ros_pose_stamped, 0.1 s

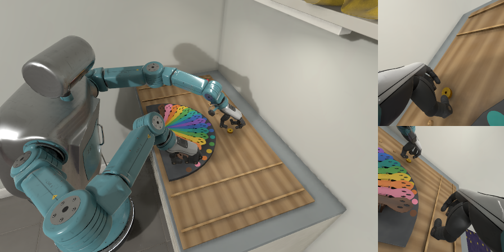R 559 -169 124, 0 0 -100, 100 0 0, 13, tips 17 27 107, 17 67 108, 6 43 74. L 786 101 33, 0 0 -100, -99 12 0, 21, tips 16 -21 107, 17 -72 108, 6 -43 74. Base. Camera 539 -632 719, 5 74 -67, 100 -6 1
right_pose: {position: {x: 0.5589, y: -0.1693, z: 0.1236}, orientation: {x: 0.707, y: 0.707, z: -0.002, w: 0.001}}
right_gripper: {position: 0.0128}
right_thumb: {thumb_x: 0.0174, thumb_y: 0.0272, thumb_z: 0.1067}
right_index: {index_x: 0.0173, index_y: 0.0665, index_z: 0.1077}
right_middle: {middle_x: 0.0063, middle_y: 0.0435, middle_z: 0.0738}
left_pose: {position: {x: 0.7860, y: 0.1007, z: 0.0326}, orientation: {x: -0.664, y: 0.748, z: 0.001, w: 0.001}}
left_gripper: {position: 0.0214}
left_thumb: {thumb_x: 0.0163, thumb_y: -0.0214, thumb_z: 0.1068}
left_index: {index_x: 0.0169, index_y: -0.0723, index_z: 0.1080}
left_middle: {middle_x: 0.0064, middle_y: -0.0433, middle_z: 0.0744}
base: {forward: 0.0000, left: 0.0000, turn_left: 0.000}

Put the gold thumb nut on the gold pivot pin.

right_thumb: {thumb_x: 0.0170, thumb_y: 0.0274, thumb_z: 0.1067}
right_index: {index_x: 0.0169, index_y: 0.0668, index_z: 0.1080}
right_middle: {middle_x: 0.0063, middle_y: 0.0435, middle_z: 0.0740}
left_pose: {position: {x: 0.7855, y: 0.1005, z: 0.0266}, orientation: {x: -0.664, y: 0.748, z: 0.001, w: 0.002}}
left_gripper: {position: 0.0213}
left_thumb: {thumb_x: 0.0162, thumb_y: -0.0215, thumb_z: 0.1067}
left_middle: {middle_x: 0.0064, middle_y: -0.0434, middle_z: 0.0738}
base: {forward: 0.0001, left: 0.0001, turn_left: 0.000}
